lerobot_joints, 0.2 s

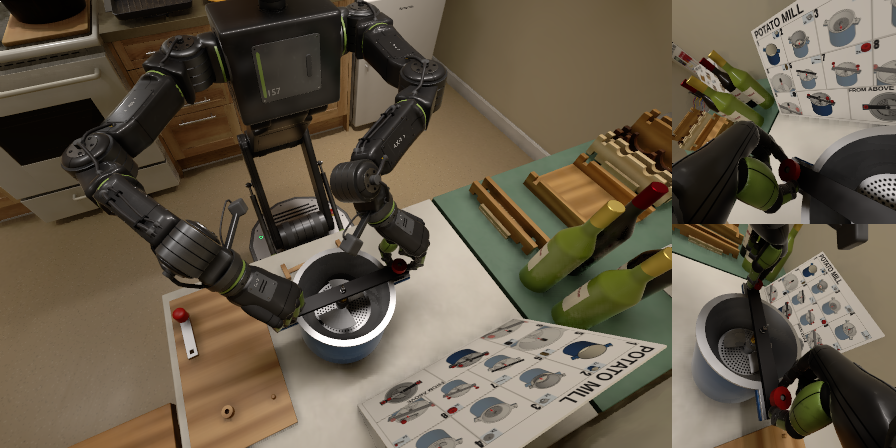R joints 85 43 -78 72 99 -63 -26, 611 -209 181, 0 0 -100, 63 78 0, 13, tips 15 25 124, 15 63 125, 7 44 66, -10 40 58, -21 40 53. L joints 93 0 -93 57 59 -100 104, 614 33 180, -1 1 -100, -64 -77 0, 12, tips 15 -28 124, 15 -66 126, 6 -44 65, -10 -40 58, -21 -40 52. Torso joints 405. Base. Camera 849 -214 759, -53 24 -81, 41 91 0
{"right_j1.pos": 85.1, "right_j2.pos": 42.5, "right_j3.pos": -78.3, "right_j4.pos": 71.6, "right_j5.pos": 99.1, "right_j6.pos": -62.5, "right_j7.pos": -25.6, "right_grip.pos": 14, "right_thumb_x.pos": 14.6, "right_thumb_y.pos": 25.1, "right_thumb_z.pos": 124.0, "right_index_x.pos": 15.4, "right_index_y.pos": 62.6, "right_index_z.pos": 125.2, "right_middle_x.pos": 6.8, "right_middle_y.pos": 44.4, "right_middle_z.pos": 65.8, "right_ring_x.pos": -9.9, "right_ring_y.pos": 40.3, "right_ring_z.pos": 58.4, "right_little_x.pos": -21.1, "right_little_y.pos": 39.8, "right_little_z.pos": 52.9, "left_j1.pos": 93.2, "left_j2.pos": -0.1, "left_j3.pos": -92.9, "left_j4.pos": 57.1, "left_j5.pos": 58.6, "left_j6.pos": -100.0, "left_j7.pos": 104.0, "left_grip.pos": 12, "left_thumb_x.pos": 15.2, "left_thumb_y.pos": -28.0, "left_thumb_z.pos": 123.8, "left_index_x.pos": 14.8, "left_index_y.pos": -65.8, "left_index_z.pos": 125.5, "left_middle_x.pos": 6.3, "left_middle_y.pos": -44.0, "left_middle_z.pos": 64.9, "left_ring_x.pos": -10.0, "left_ring_y.pos": -40.1, "left_ring_z.pos": 57.9, "left_little_x.pos": -21.3, "left_little_y.pos": -40.3, "left_little_z.pos": 52.5, "t1.pos": 404.9, "forward.pos": 0.0, "left.pos": 0.0, "turn_left.pos": 0.0}

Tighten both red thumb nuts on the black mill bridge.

{"right_j1.pos": 87.4, "right_j2.pos": 45.8, "right_j3.pos": -83.2, "right_j4.pos": 82.2, "right_j5.pos": 83.5, "right_j6.pos": -57.5, "right_j7.pos": 6.7, "right_grip.pos": 0, "right_thumb_x.pos": 16.0, "right_thumb_y.pos": 38.5, "right_thumb_z.pos": 121.2, "right_index_x.pos": 17.3, "right_index_y.pos": 50.6, "right_index_z.pos": 121.2, "right_middle_x.pos": 6.8, "right_middle_y.pos": 44.4, "right_middle_z.pos": 62.8, "right_ring_x.pos": -9.6, "right_ring_y.pos": 41.3, "right_ring_z.pos": 57.1, "right_little_x.pos": -21.1, "right_little_y.pos": 40.8, "right_little_z.pos": 51.9, "left_j1.pos": 93.2, "left_j2.pos": 8.1, "left_j3.pos": -92.1, "left_j4.pos": 70.0, "left_j5.pos": 56.5, "left_j6.pos": -90.3, "left_j7.pos": 91.5, "left_grip.pos": 0, "left_thumb_x.pos": 15.9, "left_thumb_y.pos": -39.6, "left_thumb_z.pos": 120.6, "left_index_x.pos": 17.1, "left_index_y.pos": -50.9, "left_index_z.pos": 121.3, "left_middle_x.pos": 6.3, "left_middle_y.pos": -44.0, "left_middle_z.pos": 63.0, "left_ring_x.pos": -9.6, "left_ring_y.pos": -41.2, "left_ring_z.pos": 56.7, "left_little_x.pos": -21.0, "left_little_y.pos": -40.7, "left_little_z.pos": 51.2, "t1.pos": 405.0, "forward.pos": 0.0, "left.pos": 0.0, "turn_left.pos": 0.0}
